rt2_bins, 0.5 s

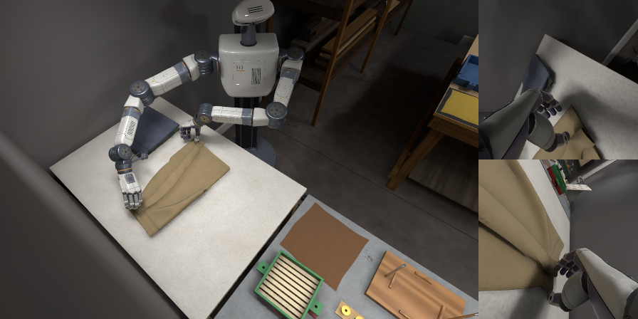R 694 -537 39, 38 -25 -89, 75 65 14, 42, tips 15 18 125, 21 75 125, 4 75 125, -13 76 122, -27 78 109. L 330 -307 37, 31 -17 -93, 70 71 10, 42, tips 15 -19 125, 21 -76 126, 4 -76 125, -13 -76 121, -28 -78 109. Base. Camera 1258 -69 1061, -61 1 -80, 3 100 -2

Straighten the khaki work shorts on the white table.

0 127 126 128 125 129 128 139 128 128 128 128 128 128 128 128 128 128 128 128 128 128 128 126 126 128 127 129 128 139 128 128 128 128 128 128 128 128 128 128 128 128 128 128 128 128 128 128
